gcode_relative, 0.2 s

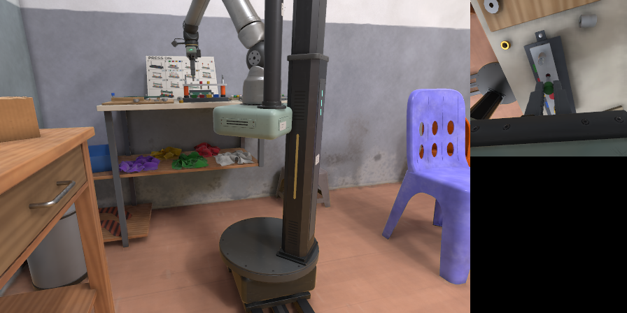R 532 -193 948, 0 0 -100, 58 -82 0, 14. Base. Camera -402 906 876, 51 -82 -26, -85 -52 -1

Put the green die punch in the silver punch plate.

G91 G1 X-0.5 Y0.3 Z-2.6 A0.0 B0.0 C0.0 S0.0
